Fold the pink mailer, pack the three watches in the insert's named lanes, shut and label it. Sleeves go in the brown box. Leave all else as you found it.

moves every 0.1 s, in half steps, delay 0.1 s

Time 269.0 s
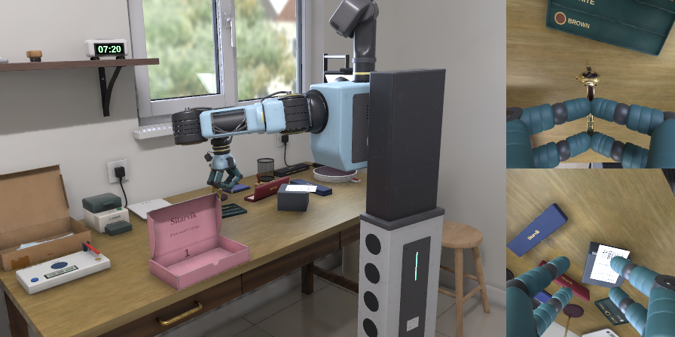C514 R570582681479597508502508400039t519472631i519527631m481528631r481472631e656547674 L474611629508600499568495573000t519506608i519493608m481493609r481507609e457544555

L474506519498438492500
L474506519498438492500
L474508519495436491500
L474506519495436491500
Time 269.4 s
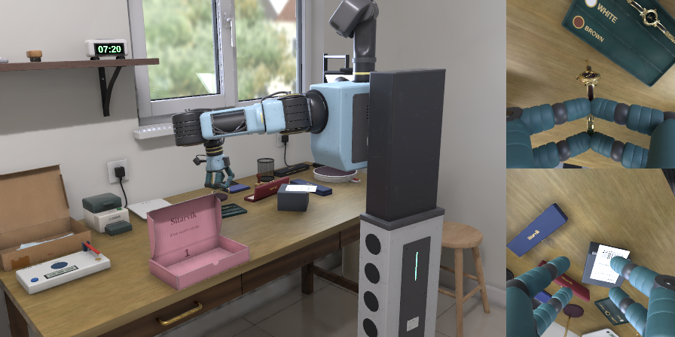C514 R570582681479597508502508400039t519472631i519527631m481528631r481472631e656547674 L469613633513599501538494592000t519506608i519493608m481493609r481507609e457545557

L474506519498438492500
L474506519498438492500
L474506519498438492500
L476506518497438490500
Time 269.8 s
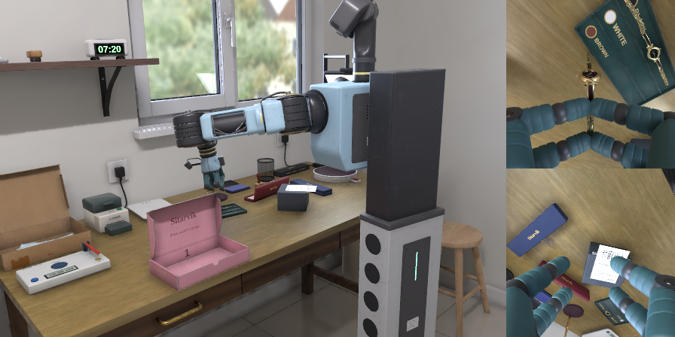C514 R570582681479597508502508400039t519472631i519527631m481528631r481472631e656547674 L465614636517598504503495600000t519506608i519493608m481493609r481507609e458546558

L476508518498438492500
L476508518498438492500e501502511
L476506518498440492500e501498513
L476504518497452495500
